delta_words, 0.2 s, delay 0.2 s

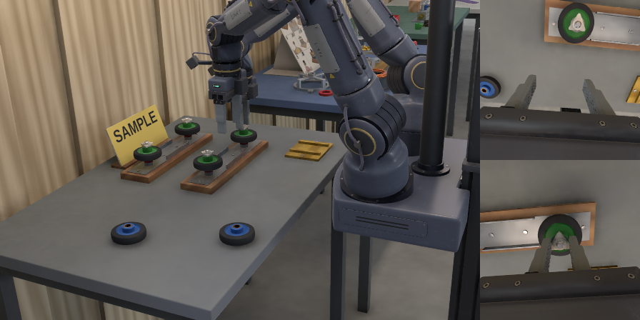R -17 564 1662, 0 100 0, 44 0 90, 27. L -45 479 1413, -1 100 1, 43 0 90, 70. Base. Camera 657, -2 38 93, 100 4 0

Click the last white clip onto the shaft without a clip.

R right 1 up 5 close 1 L right 0
